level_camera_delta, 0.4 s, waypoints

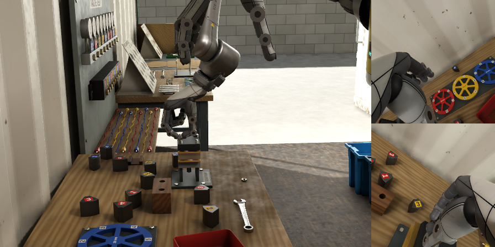R -21 364 1261, 0 100 0, -100 0 7, 0, tips 18 39 122, 19 62 125, 7 47 71, -11 46 63. L 60 83 729, 0 100 0, 100 0 2, 104, tips 9 10 133, 25 -112 135, 6 -113 135, -11 -113 131. Base. Camera 1349, 0 25 97, 100 2 0

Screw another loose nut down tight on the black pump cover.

R500505500500500500501t499505498i501494497m500500500r500500499 L500500500500500500500 B500500500
